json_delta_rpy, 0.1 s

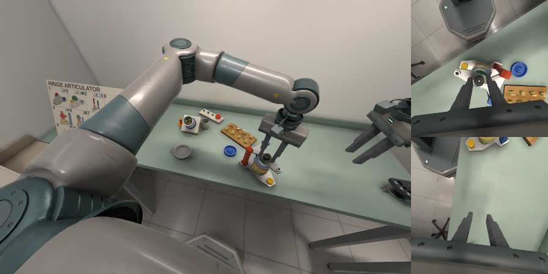R 602 -317 171, 0 1 -100, 97 26 0, 38. L 513 -52 120, 0 0 -100, 19 98 0, 37. Base. Head 25 47. Camera 128 32 563, 62 29 -73, 43 -90 0

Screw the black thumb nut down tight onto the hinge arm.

{"left": {"position": {"x": 0.0, "y": -0.2, "z": 4.6}}}
